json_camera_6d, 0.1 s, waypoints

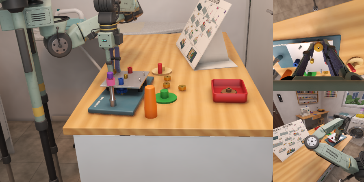R -90 -83 1207, 6 92 39, 35 -39 85, 26. Base. Camera 473, -6 -92 -40
{"arm": {"position": [-0.090, -0.083, 1.207], "rotation": [-0.935, -0.084, 0.345, 0.350, -0.390, 0.852], "gripper": 0.026}, "base": [0.000, 0.000, 0.000]}

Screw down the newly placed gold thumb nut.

{"arm": {"position": [-0.091, -0.083, 1.208], "rotation": [-0.264, -0.367, 0.892, 0.962, -0.160, 0.219], "gripper": 0.019}, "base": [0.000, 0.000, 0.000]}
